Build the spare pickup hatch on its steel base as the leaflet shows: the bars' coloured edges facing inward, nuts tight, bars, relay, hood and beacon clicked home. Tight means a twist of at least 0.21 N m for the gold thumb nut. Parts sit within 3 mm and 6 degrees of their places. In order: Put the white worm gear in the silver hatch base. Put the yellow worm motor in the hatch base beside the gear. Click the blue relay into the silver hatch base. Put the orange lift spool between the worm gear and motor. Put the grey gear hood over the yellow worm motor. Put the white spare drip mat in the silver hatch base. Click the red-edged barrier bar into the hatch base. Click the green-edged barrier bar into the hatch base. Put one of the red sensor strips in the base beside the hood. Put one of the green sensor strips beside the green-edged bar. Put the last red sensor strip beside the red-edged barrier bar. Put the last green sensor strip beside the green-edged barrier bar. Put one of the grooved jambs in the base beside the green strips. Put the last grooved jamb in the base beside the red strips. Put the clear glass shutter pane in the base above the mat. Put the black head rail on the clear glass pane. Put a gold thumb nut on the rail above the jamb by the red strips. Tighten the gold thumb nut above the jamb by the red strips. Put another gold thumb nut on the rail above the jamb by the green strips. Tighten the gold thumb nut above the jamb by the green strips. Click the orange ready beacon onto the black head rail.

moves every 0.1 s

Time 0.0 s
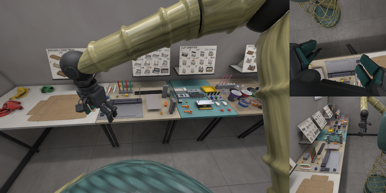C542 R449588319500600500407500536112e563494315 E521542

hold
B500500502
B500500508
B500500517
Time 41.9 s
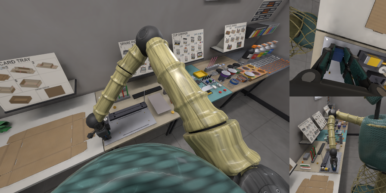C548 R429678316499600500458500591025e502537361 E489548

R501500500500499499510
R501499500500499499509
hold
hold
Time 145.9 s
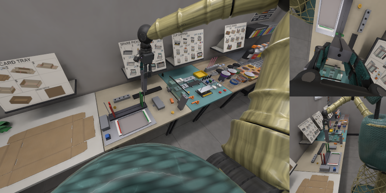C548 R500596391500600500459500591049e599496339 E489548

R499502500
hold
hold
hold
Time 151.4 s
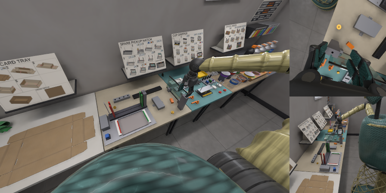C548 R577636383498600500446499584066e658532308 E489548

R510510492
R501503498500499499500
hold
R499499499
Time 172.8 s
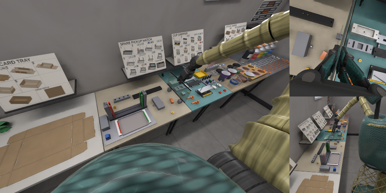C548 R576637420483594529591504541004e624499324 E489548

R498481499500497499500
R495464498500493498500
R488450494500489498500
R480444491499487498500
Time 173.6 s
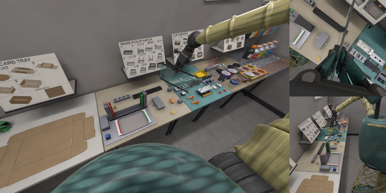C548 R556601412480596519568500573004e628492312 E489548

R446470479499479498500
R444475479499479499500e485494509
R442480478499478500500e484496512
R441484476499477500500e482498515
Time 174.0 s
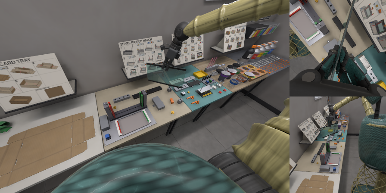C548 R532592403478597511541500591004e622489315 E489548

R441487476499478500500e480499518
R441489476499478501500e478500520
R441492476499478501500e476501521
R440494477499478502500e473503523
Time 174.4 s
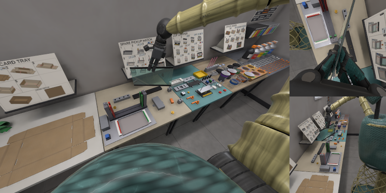C548 R506588393475597502509501600004e611488324 E489548

R440495476499479502500e471503524
R440496476499480503500e469503523
R440498476500481503500
R441501476500482503500
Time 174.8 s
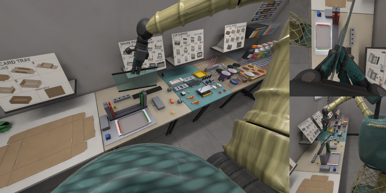C548 R480587383473596493479501598004e597489334 E489548

R443508477500483503500
R448517480500485503500e462510525
R464523486500489503500e471511520
R481523491500493502500e483512515
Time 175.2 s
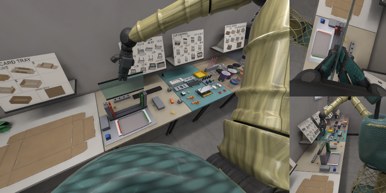C548 R462596376472595488460500592004e583493344 E489548

R494514496e493509509
Re498503503
hold
hold
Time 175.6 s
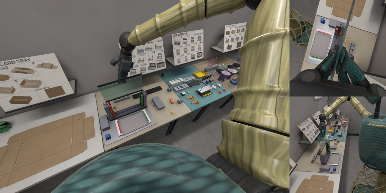C548 R461598375471595487459500591004e581495346 E489548

R499499499
hold
R501499499499499500500
R501500498
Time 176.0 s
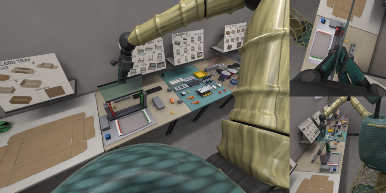C548 R461598375471595486458500591004e581496346 E489548

R500500498
R500499498
hold
hold
hold
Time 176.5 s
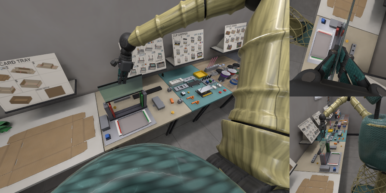C548 R461599374471595486458500591004e581496346 E489548

hold
hold
R501499500
hold
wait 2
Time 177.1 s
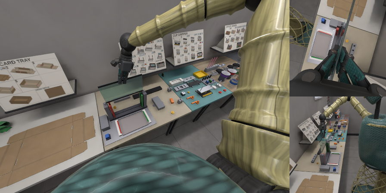C548 R461599375471595486458500591004e581496346 E489548

hold
R500499498
R501499497
R502499496
R502499496
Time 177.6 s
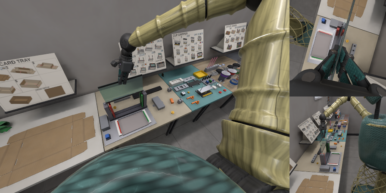C548 R462599374471595486458500591004e582496346 E489548

R501500498
R501501499
R500502500
R500502500
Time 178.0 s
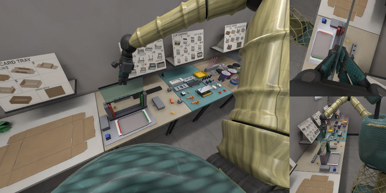C548 R462600373471595486458500591004e582496346 E489548

R500501499
R500501499
R499500499
R498500499
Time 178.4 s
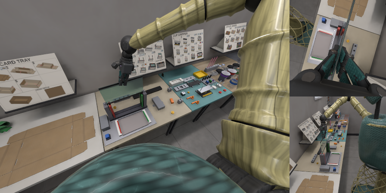C548 R462601373471595486458500591004e582497347 E489548

R498501499
R499502499
R500502499
R500502499
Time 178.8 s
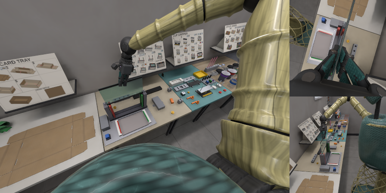C548 R461603373471595487458500591004e581497347 E489548

R500502499
R500502500
R500501500e498500500
R500501500e498499499
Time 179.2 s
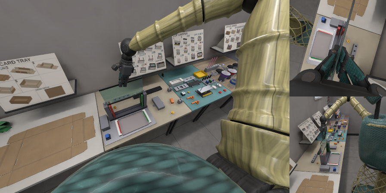C548 R461604373471595486458500591004e580497347 E489548

R500500499
hold
hold
hold
R501502500
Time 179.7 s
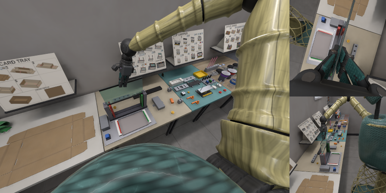C548 R461605373471595487458500591004e580497347 E489548

R501508500499500501500
R502516501
R502523501499501502500
R501527501499501502500e498513510
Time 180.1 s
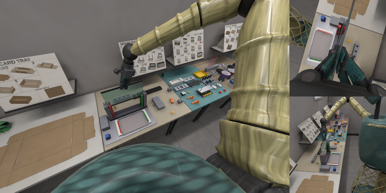C548 R462612373470594486458500591004e581501350 E489548

R501528500499500501500e494512510
R501528499
R501528499
R500528500
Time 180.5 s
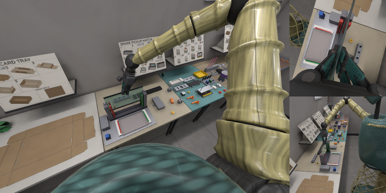C548 R462626374469594485458501591004e578507355 E489548

R501529500
R501528500e489511508
R500526499
R500520499
